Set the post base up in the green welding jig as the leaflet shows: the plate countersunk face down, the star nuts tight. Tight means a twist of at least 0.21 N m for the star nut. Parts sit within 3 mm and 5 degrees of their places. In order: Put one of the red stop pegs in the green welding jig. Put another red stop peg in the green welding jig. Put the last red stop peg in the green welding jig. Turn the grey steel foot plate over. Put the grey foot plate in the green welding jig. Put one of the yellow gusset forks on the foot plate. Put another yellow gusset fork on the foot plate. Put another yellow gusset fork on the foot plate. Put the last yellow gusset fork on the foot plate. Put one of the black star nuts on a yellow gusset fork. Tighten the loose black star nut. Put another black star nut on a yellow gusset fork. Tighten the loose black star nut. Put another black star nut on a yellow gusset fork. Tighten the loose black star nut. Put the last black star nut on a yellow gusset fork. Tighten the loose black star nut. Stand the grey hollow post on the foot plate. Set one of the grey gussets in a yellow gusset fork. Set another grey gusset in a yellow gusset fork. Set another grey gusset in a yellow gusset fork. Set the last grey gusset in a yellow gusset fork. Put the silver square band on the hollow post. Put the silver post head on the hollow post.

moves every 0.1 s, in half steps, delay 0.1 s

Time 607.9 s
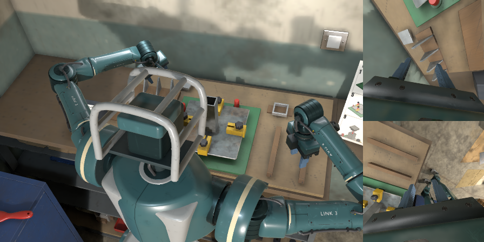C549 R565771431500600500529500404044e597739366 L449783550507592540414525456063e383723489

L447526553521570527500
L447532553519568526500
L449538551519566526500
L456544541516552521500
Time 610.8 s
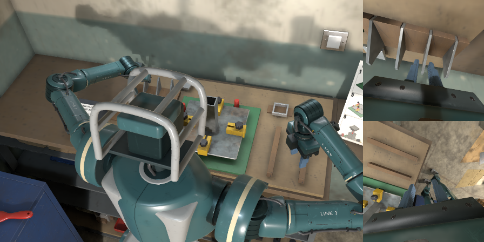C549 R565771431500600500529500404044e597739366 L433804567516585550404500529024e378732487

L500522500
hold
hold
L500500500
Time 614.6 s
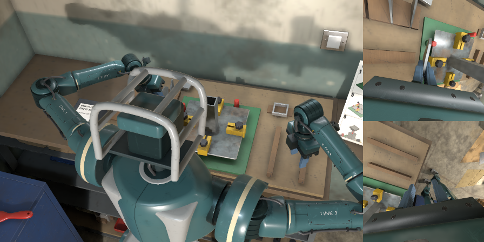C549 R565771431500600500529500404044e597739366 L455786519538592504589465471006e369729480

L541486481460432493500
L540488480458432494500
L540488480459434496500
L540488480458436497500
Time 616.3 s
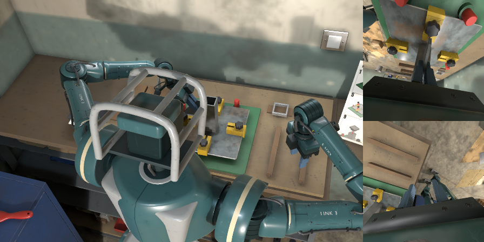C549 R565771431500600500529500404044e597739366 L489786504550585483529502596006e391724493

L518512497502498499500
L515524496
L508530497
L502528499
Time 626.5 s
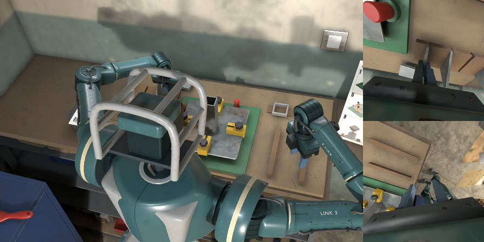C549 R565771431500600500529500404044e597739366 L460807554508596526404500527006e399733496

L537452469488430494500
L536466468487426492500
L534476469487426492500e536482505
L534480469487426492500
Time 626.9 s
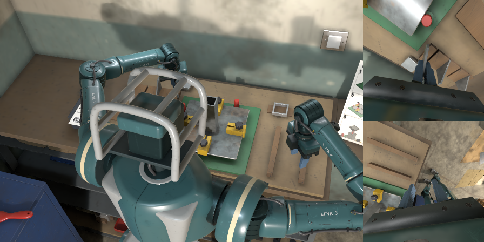C549 R565771431500600500529500404044e597739366 L467797548501598520402505481006e405729497

L535482466488424494500
L536482468488424494500
L536482468489426496500
L536484468489424498500
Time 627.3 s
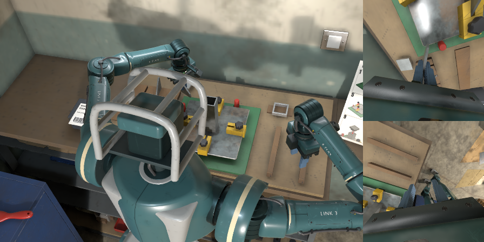C549 R565771431500600500529500404044e597739366 L475793541497599510428505431006e413727498

L539484465490424500500
L539482465491424502500
L537482467492424503500
L537482467494424505500e540488497
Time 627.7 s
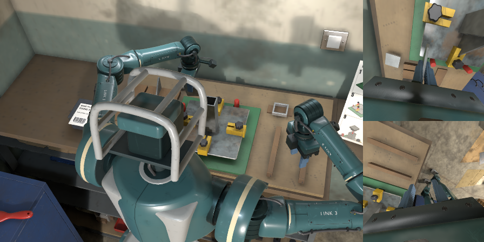C549 R565771431500600500529500404044e597739366 L483790534494600500476498403006e421726498

L537482467493424508500e544486495
L536482468493424510500e545490493
L535484466494424512500e542494493
L536484468494426512500e541494491
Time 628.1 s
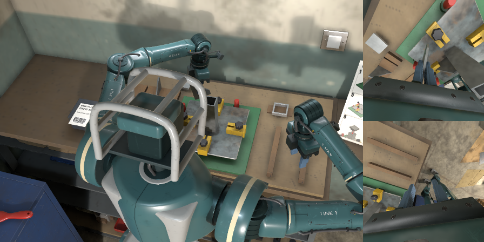C549 R565771431500600500529500404044e597739366 L490786527491599492525494403006e430724497

L536486468492426513500
L536486468492426513500
L536492468494426512500
L534498469494432512500
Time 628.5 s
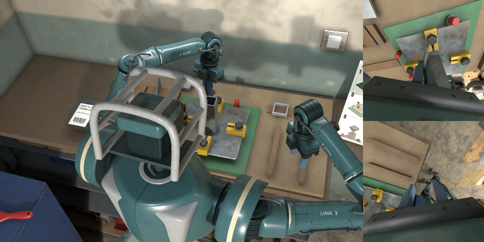C549 R565771431500600500529500404044e597739366 L499783520489597480578495437006e439723495

L525512476494452509500
L515524486496472505500
L505520494500488503500
hold
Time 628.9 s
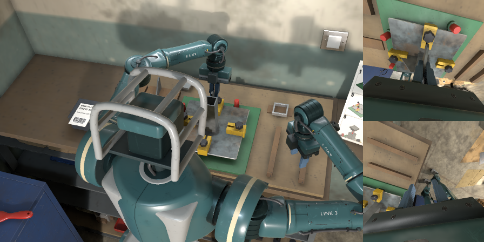C549 R565771431500600500529500404044e597739366 L504785515491596472595500470006e443725494

hold
L500498500500500500500
hold
L499506496
L496520485499498498500
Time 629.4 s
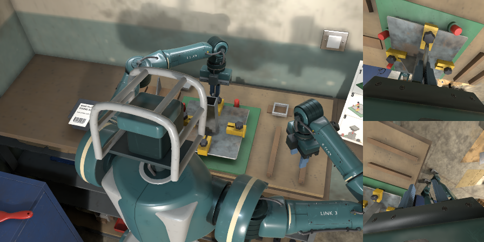C549 R565771431500600500529500404044e597739366 L504786514491596473596501471006e444725494

L495530484
L496532491499500498500
L500526497
hold
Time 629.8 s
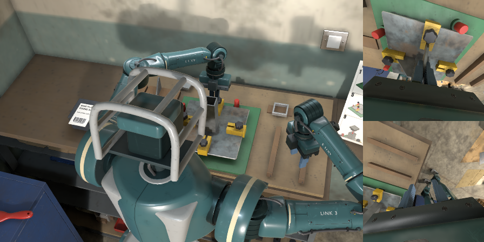C549 R565771431500600500529500404044e597739366 L504792512492596472596500472006e441728495

hold
hold
hold
L500500500
L500504500
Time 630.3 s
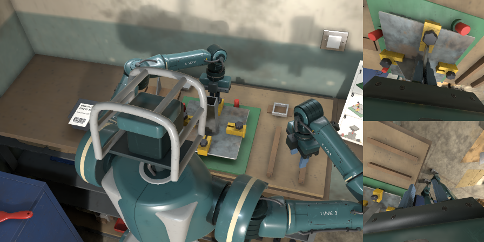C549 R565771431500600500529500404044e597739366 L504793512492596472596499472006e442729495

L499508498
L499510498
L500512500
L501512502
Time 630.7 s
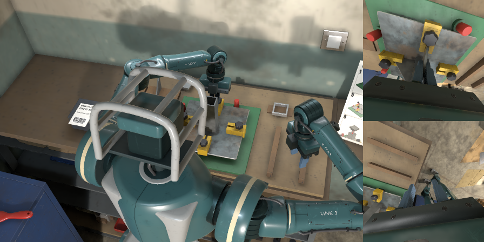C549 R565771431500600500529500404044e597739366 L504795512492596472596499472006e441729495

L500510500
L500508500
L500510500
L500510500
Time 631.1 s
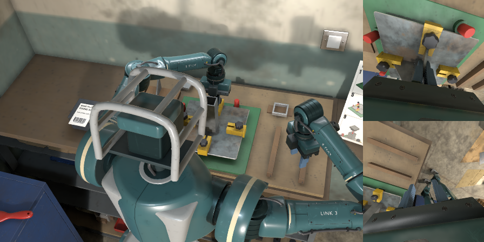C549 R565771431500600500529500404044e597739366 L504798512492596472596499472006e442731495

L500510500
L500510500
L500512500
L500510500
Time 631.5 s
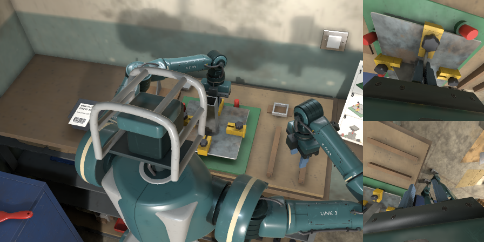C549 R565771431500600500529500404044e597739366 L504800512492596472596500472006e442732495

L500512500
L500516500
L501500502
L500500500
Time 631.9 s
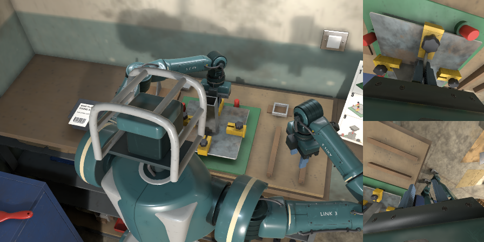C549 R565771430500600500529500404044e597739366 L504801512492596472596499472006e442733495

hold
hold
hold
hold
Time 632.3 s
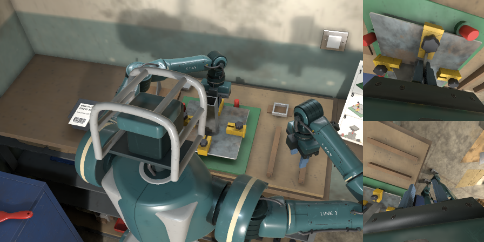C549 R565771431500600500529500404044e597739366 L504800512492596472596499472006e442732495

L500502500500500500518
hold
hold
hold
L500498500
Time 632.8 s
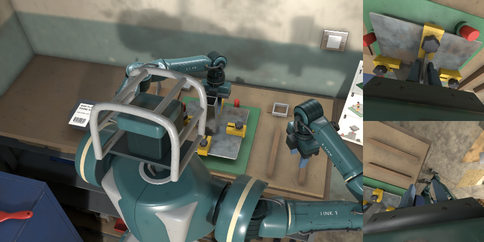C549 R565771431500600500529500404044e597739366 L504801512492596472596499472024e442733495

L500482500
L500460500
L497432502500502500500
L492412506500506500500
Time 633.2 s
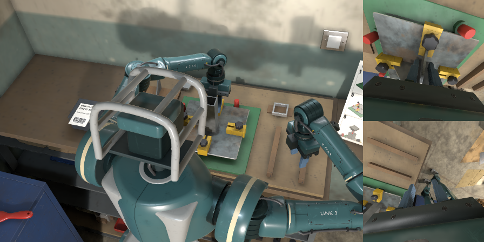C549 R565771431500600500529500404044e597739366 L504797512493596472596499472024e442730495

L472416519505526496500
L448432534510550493500
L432462546511566492500
L427492550513572490500
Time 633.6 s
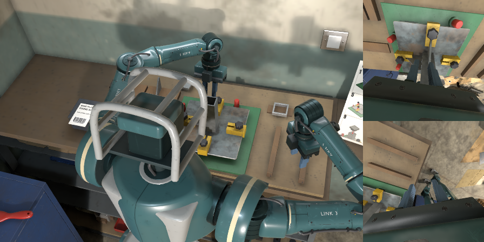C549 R565771431500600500529500404044e597739366 L498780516490597478588498453024e436721496

L429510549513576490500
L431514548514576489500
L432512546514576489500
L433512548516576491500
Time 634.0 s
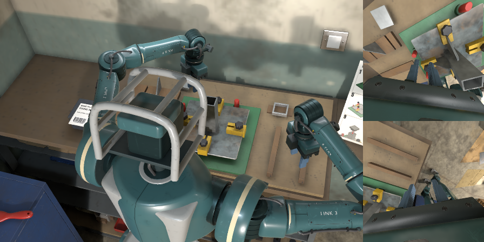C549 R565771431500600500529500404044e597739366 L483780526490599493551499414024e421720497

L432514549514576492500
L429514549514576495500e424506490
L426514548516576498500e430504488
L423514551517576502500
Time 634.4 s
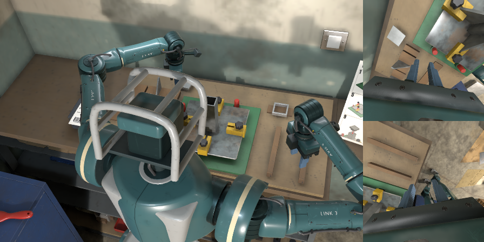C549 R565771431500600500529500404044e597739366 L468783537497600507497507400024e404722496

L423514551518576507500
L424514552520576513500
L427514550520574517500
L429512549523572520500
